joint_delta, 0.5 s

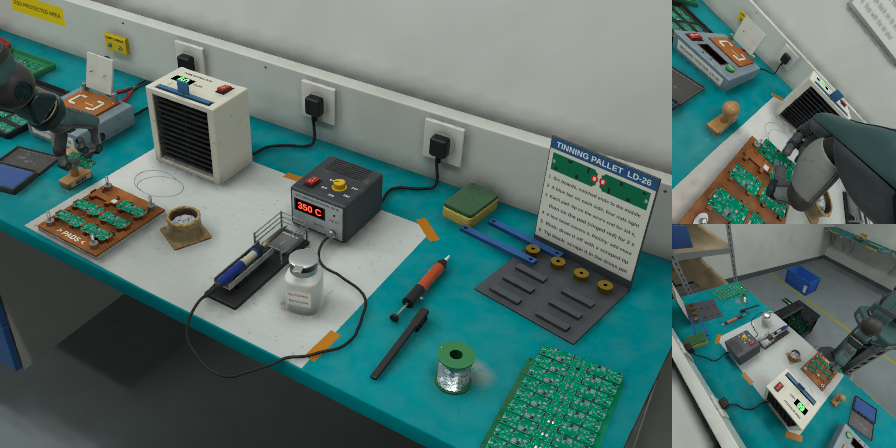R joints -33 19 131 -7 -1, 441 269 114, 0 -1 -100, 83 56 -1, 9, tips 17 30 106, 18 62 108, 7 44 66. Torso joints 574. Base. Camera 427 -1071 917, 28 75 -60, 94 -35 0

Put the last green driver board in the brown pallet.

R504653424420496498t500501500i501497498m500500500 B500500500
